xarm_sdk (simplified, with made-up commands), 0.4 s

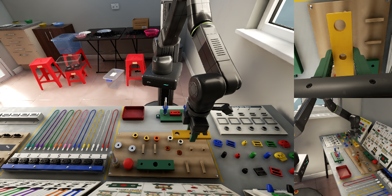R 594 252 870, 0 0 -100, 95 30 0, 36. Base. Camera 929 207 1318, -71 -28 -64, -33 94 -5
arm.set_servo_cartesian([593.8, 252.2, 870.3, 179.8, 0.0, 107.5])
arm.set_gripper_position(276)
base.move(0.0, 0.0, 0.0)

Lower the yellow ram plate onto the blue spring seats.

arm.set_servo_cartesian([512.0, 211.5, 912.7, 180.2, 0.1, 107.5])
arm.set_gripper_position(199)
base.move(0.1, 0.0, 0.0)
